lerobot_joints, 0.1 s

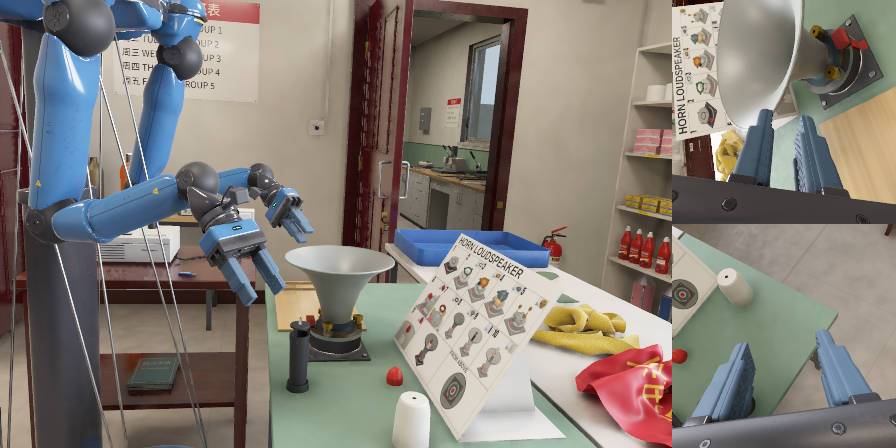R joints 10 -17 131 -14 -70 -157, 448 -329 230, 62 -34 -70, -52 -85 -5, 54. L joints 5 -22 128 41 -65 49, 437 117 233, 65 -53 -54, -49 25 -83, 22. Torso joints 747. Base. Camera 641 -1115 493, -10 98 -18, 99 11 5
{"right_j1.pos": 9.5, "right_j2.pos": -17.5, "right_j3.pos": 131.0, "right_j4.pos": -14.2, "right_j5.pos": -70.5, "right_j6.pos": -157.1, "right_grip.pos": 58, "left_j1.pos": 5.4, "left_j2.pos": -22.0, "left_j3.pos": 128.2, "left_j4.pos": 40.6, "left_j5.pos": -65.1, "left_j6.pos": 48.9, "left_grip.pos": 23, "t1.pos": 747.4, "forward.pos": 0.0, "left.pos": 0.0, "turn_left.pos": 0.0}

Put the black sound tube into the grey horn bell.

{"right_j1.pos": 1.6, "right_j2.pos": -18.6, "right_j3.pos": 127.4, "right_j4.pos": -15.6, "right_j5.pos": -66.7, "right_j6.pos": -155.9, "right_grip.pos": 58, "left_j1.pos": 10.5, "left_j2.pos": -21.5, "left_j3.pos": 131.5, "left_j4.pos": 34.9, "left_j5.pos": -68.9, "left_j6.pos": 70.7, "left_grip.pos": 23, "t1.pos": 747.4, "forward.pos": 0.0, "left.pos": 0.0, "turn_left.pos": 0.0}
